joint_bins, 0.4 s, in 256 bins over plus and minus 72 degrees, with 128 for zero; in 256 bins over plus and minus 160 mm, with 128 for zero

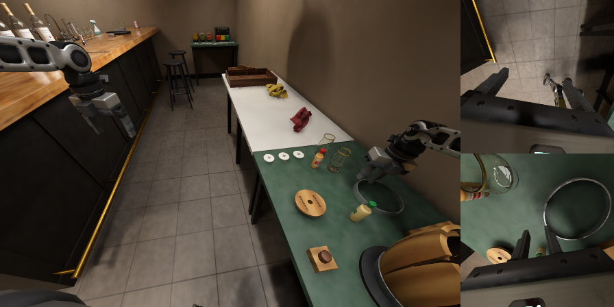R joints 83 46 -107 46 -69 71 2, 543 -423 92, 1 14 -99, -12 -98 -14, 30. L joints -47 123 31 78 117 -75 7, 470 450 253, 0 0 -100, 0 -100 0, 110. Torso joints 468. Base. Camera 121 13 545, 72 12 -69, 16 -99 0

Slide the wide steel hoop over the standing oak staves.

127 127 129 122 130 130 123 70 128 128 128 128 128 128 128 255 128 128 128 128
